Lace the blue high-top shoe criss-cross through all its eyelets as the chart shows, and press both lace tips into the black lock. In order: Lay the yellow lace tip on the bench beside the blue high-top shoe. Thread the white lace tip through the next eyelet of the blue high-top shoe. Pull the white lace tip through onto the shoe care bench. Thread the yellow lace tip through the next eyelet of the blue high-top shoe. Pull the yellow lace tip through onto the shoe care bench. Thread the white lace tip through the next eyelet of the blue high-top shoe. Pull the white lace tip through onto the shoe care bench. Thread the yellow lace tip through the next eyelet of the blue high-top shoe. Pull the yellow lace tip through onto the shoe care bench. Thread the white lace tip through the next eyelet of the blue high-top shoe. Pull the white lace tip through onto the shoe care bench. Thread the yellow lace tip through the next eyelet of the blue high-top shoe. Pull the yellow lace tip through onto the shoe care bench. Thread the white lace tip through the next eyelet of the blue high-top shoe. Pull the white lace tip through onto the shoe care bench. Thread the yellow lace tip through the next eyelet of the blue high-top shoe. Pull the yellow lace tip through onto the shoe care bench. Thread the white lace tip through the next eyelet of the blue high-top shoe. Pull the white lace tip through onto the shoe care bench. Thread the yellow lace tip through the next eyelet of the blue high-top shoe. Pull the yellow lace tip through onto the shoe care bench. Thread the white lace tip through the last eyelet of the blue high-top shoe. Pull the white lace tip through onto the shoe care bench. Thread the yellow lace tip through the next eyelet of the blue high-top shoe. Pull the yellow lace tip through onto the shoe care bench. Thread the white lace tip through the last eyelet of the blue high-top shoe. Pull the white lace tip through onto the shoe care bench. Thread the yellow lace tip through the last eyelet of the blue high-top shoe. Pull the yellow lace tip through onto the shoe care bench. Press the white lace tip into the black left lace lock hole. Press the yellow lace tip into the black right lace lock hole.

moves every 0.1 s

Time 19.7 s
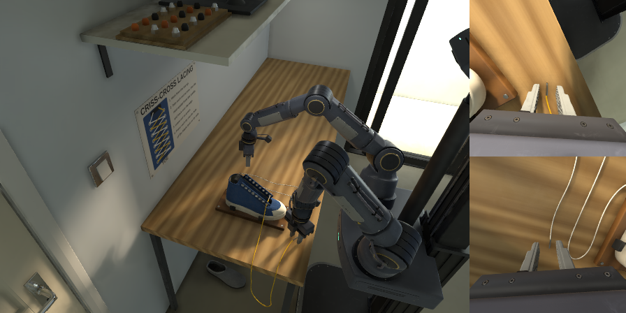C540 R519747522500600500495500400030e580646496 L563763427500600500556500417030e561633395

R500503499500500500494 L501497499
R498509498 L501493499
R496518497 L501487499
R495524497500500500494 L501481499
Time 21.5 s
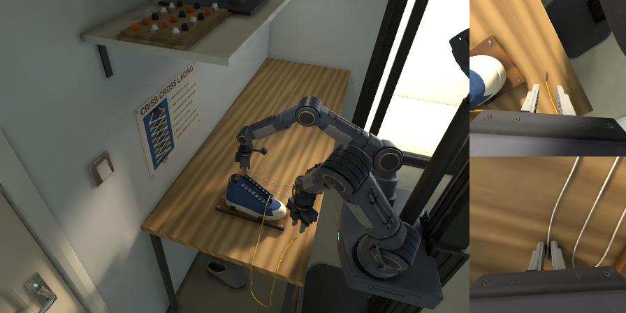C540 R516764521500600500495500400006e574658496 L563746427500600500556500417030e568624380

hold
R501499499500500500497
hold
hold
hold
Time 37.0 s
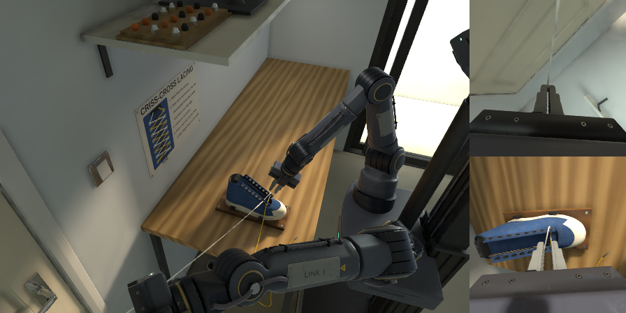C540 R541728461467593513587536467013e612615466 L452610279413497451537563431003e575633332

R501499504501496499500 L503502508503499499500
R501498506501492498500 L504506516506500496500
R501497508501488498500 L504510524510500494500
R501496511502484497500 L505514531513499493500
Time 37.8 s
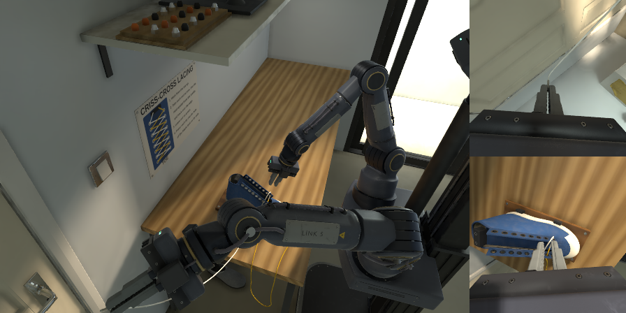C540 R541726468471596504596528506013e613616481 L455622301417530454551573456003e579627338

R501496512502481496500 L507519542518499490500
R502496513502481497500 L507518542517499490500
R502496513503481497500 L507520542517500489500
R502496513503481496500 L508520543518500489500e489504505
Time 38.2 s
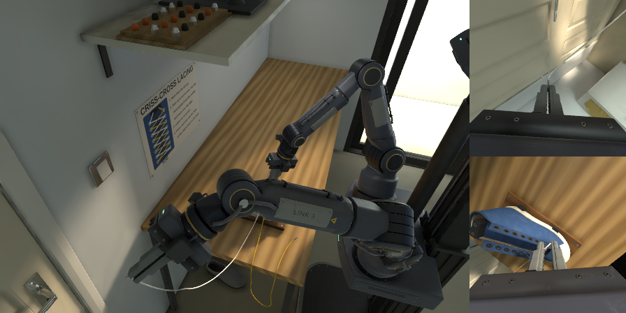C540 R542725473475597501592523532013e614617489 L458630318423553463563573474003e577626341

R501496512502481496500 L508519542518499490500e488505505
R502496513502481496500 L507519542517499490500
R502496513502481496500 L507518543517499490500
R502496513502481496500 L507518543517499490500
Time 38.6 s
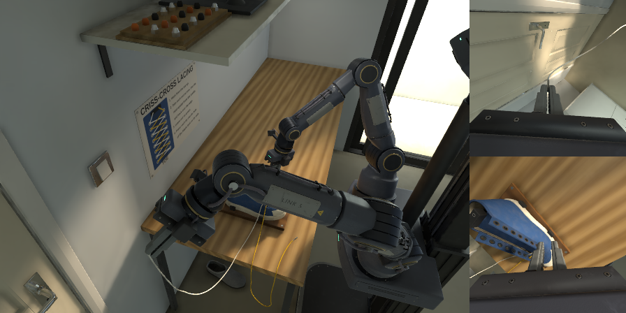C540 R542723478481598498581517556013e614618495 L460638336433570477573568493003e572628344

R501496513502481497500 L508519543517498490500
R502497513503481497500 L507521544516496491500
R502496513503481496500 L507522544515494491500
R502496513502481496500 L506526546514491491500
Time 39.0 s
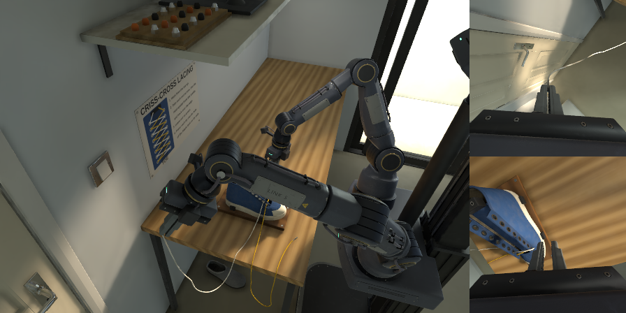C540 R542722483487599497563511577013e614620499 L463647353444582490581557512003e568629348

R501496513502482496500 L506528546512489491500
R502496513502481496500 L506530548512487492500
R502496513503481496500 L505530548511486492500
R502496514502481497500 L505530547511486492500
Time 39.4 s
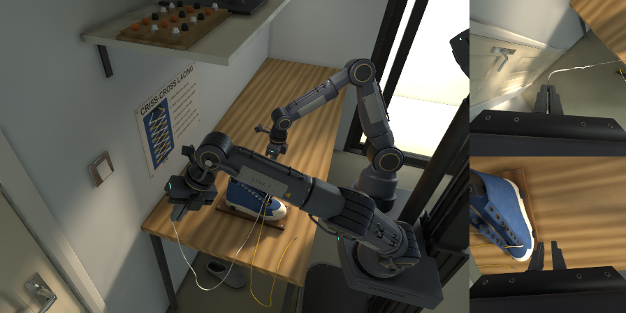C540 R543720489494600497540505591013e613622502 L465660373456590495583543536003e563631354

R502496513502481497500 L505531547511486491500e481513516
R502497513502482497500 L505530547511486492500
R501498511503482498529 L504531547511485492500
R501499508502483502500 L502532545510486493500
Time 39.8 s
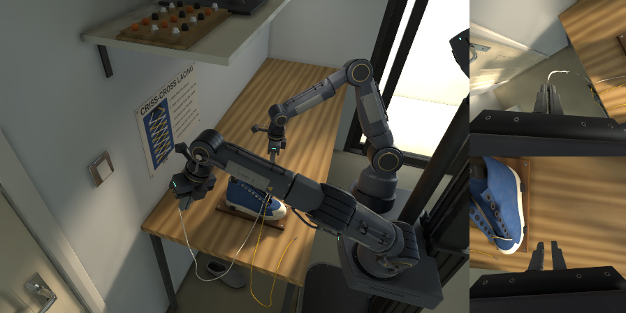C540 R543720494498600499515501599013e612623505 L466673392467594501577526558003e556636361

R501501505501483505500 L500534542510486494500
R500503501501484509500 L495537539510486497500
R499505498500485511500 L490539536510486499500
R499505497499486513500 L486542531509486501500
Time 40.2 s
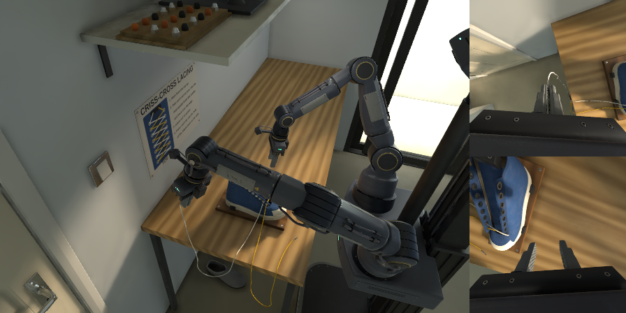C540 R542721494485599498493501600042e616622507 L463689408471595508564514575003e550641367

R500506497499486513500 L483545529508486502500
R500505497499485513500 L481547529508485503500
R499505496499486513500 L482545528507486504500
R499505496499486513500 L484545528507487503500e486526516
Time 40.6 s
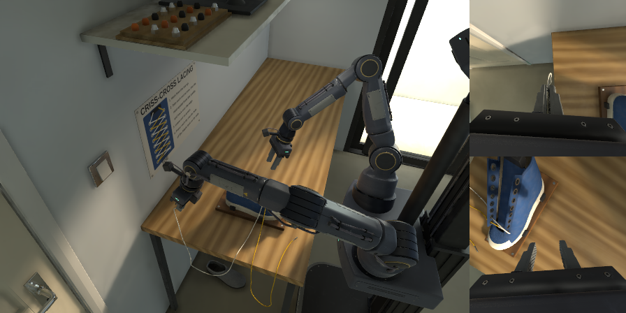C540 R542724493468594492472499596042e622621509 L455708420466593511547507588003e544650373

R500506496499485513500 L488547528506489502500e485529517
R500505496499485513500 L493546529505491501500
R500505496499486513500 L499545530504494500500
R500504495499485513500 L506546531503497498500
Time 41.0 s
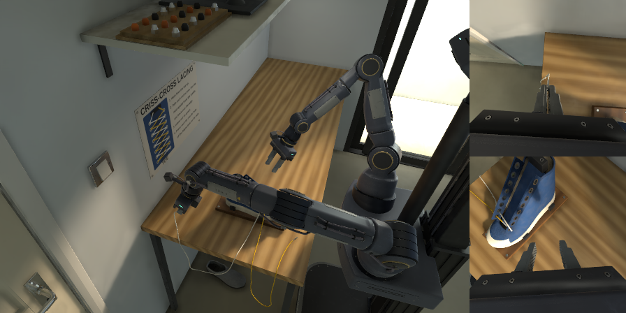C540 R541726491454587483453493588042e626623514 L453728432464593513537501593003e539660381

R500505495499485513500 L511546530501498497500
R501505495499485513500 L516543527501498496500
R501505495499485513500 L521542523501496495500
R501505495499486513500 L526537514501493494500
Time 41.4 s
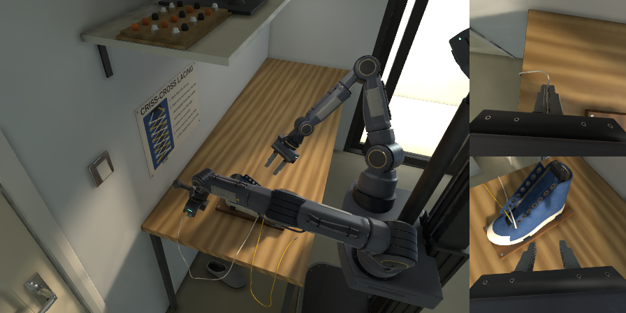C540 R541728489444578471438484577042e629630525 L460746443470595512532498595003e538669388

R501505495499486513500 L531532509500491493500
R501505494499485513500 L536527502500490493500
R501504494499485513500 L537520497500491494500e502491492
R501504494499485513500 L538514492501494496500
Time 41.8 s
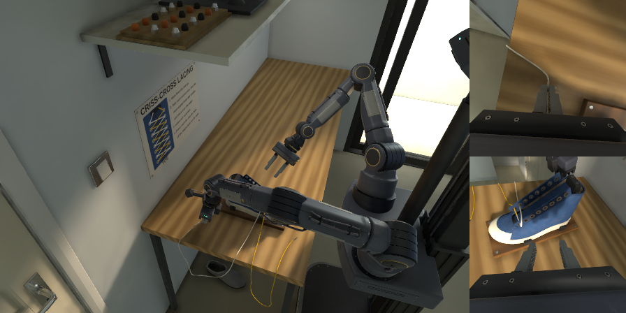C540 R541731487438566458427472563042e634645539 L474756443477597509519496598003e538667389

R502504494499485513500 L536510491501497498500
R502504495499485513500 L531506492500499499500
R503505494498485513500 L525505493
R502505495498485513500 L518502495
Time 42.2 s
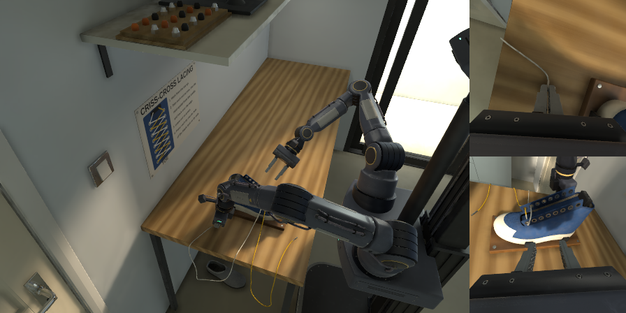C540 R542733485438554443422459547042e642669552 L485759441478597509518495598003e540659384

R502504494499486512500 L511501497
R502505493500487512500 L506500498
R501506490499488511500
R499509489499491508500
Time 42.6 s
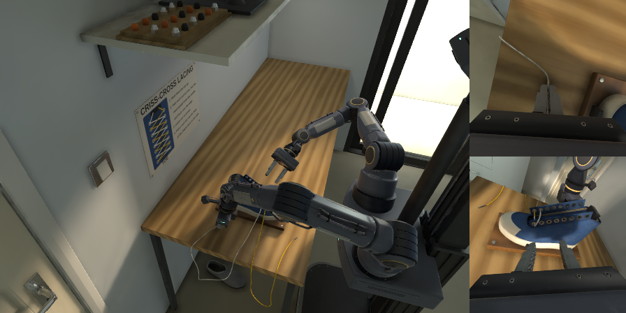C540 R542735483441543432422447533042e646693555 L488759440478597509518495598003e541658384

R498509487499494505500 L500499499
R498508488500497503500
R499505491
R499502495
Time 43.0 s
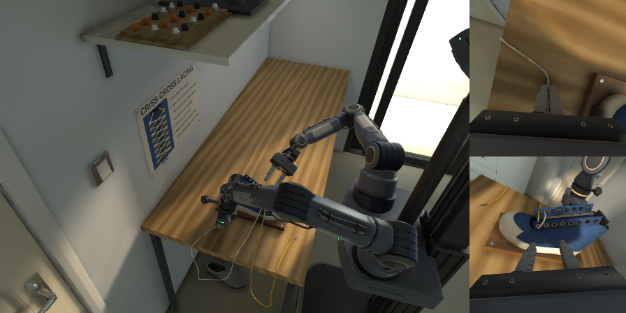C540 R541738479442541429423444530042e644701555 L487759440478597509518495598003e541658384

hold
R501500499
hold
hold
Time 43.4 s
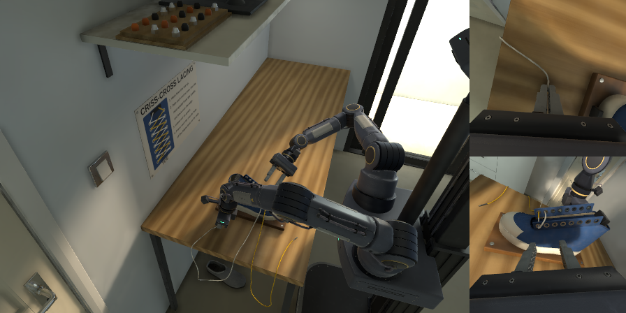C540 R541739479442541429423444530042e644701555 L487759440478597509518495598003e541658384

hold
R500499498
R500499497 L501499498
hold
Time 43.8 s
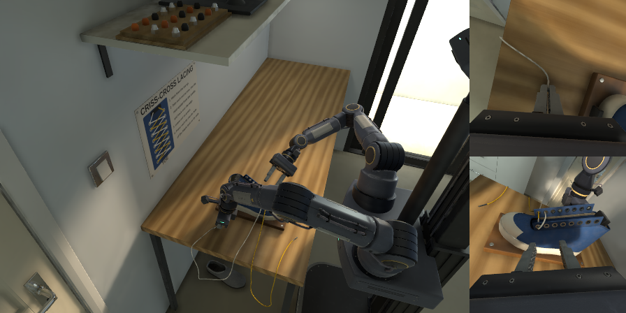C540 R541739478442541429423444531042e643701555 L487759440478597509518495598003e541658384

hold
hold
hold
hold
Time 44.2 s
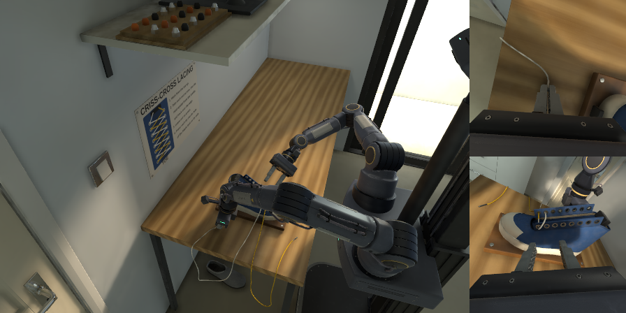C540 R541739478442541429423444530042e643700555 L487759440478597509518495598003e541658384

hold
hold
L500500499500500500527
hold
hold
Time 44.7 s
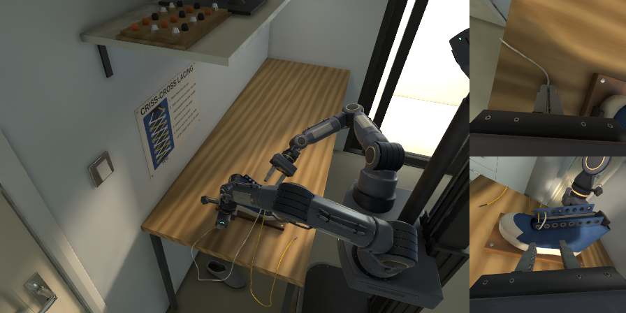C540 R541739478442541429423444531042e643700555 L487760440478597509518495598005e541658384

hold
hold
hold
hold
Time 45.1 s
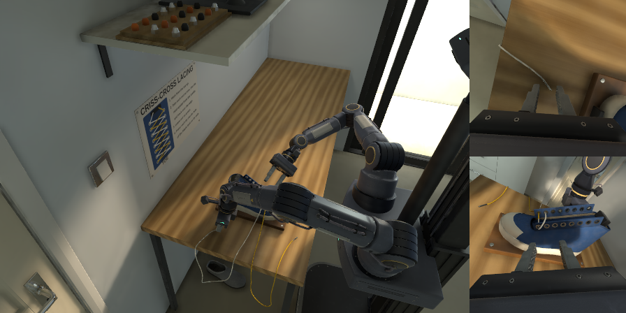C540 R541738478442541429423444531042e643700555 L487759440478597509518495598030e541658384

L502496499
L502491499
L504482498
L506474497500499500500
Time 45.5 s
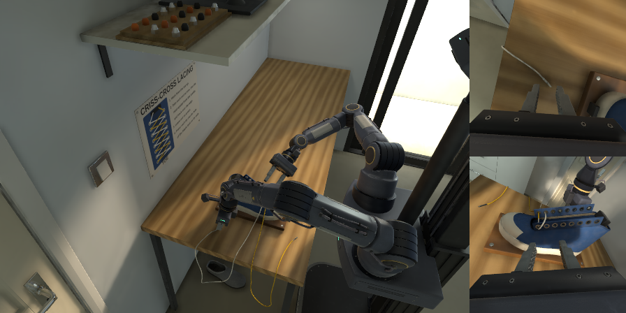C540 R541739478442541429423444531042e643700555 L488756440478597509518495598030e542656383

L512471496500497500500
L520473494500494499500e512478491
L531481491500490497500
L541489488500486495500
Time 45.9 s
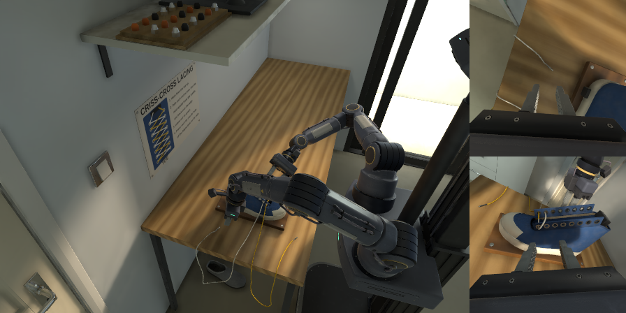C540 R541739478442541429423444531042e643701555 L498746437479598507507495600030e547646380

L549497488501483494500
L552501487501481494500
L552502487500481495500
L551502487500482494500
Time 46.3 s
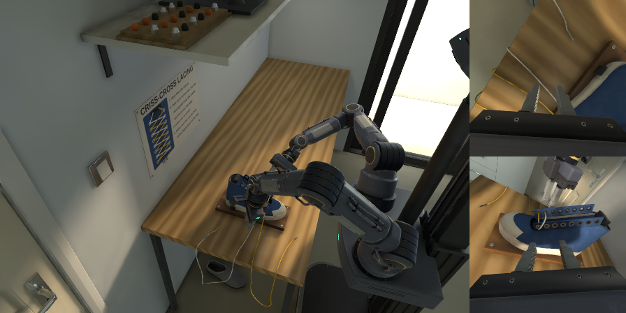C540 R541738478442541429423444531042e643701555 L518746432485599503480495598030e555636379

L551502487500482494500e514485498
L552502487500481494500
L554502487500481494500
L553502487501481494500
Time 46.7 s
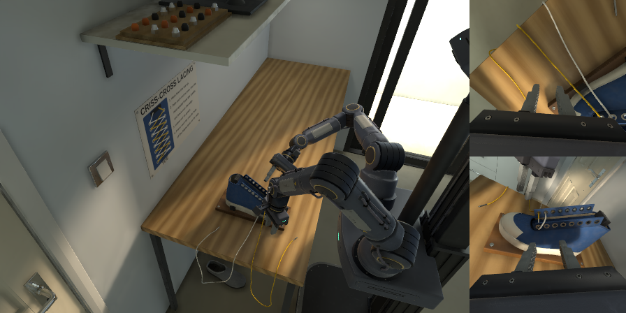C540 R541738478442541429423444530042e643701555 L540747426493600500455497589030e562629379

L549502488501482494500
L545502489500484495500
L534501492500488496500
L523501494500492497500
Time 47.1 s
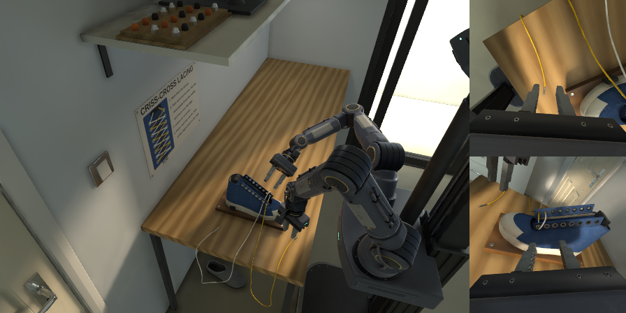C540 R541738478442541429423444531042e643701555 L556747423499600500437499578030e568624380

L511500496
L505500498500498499500
hold
L501500499500500500500
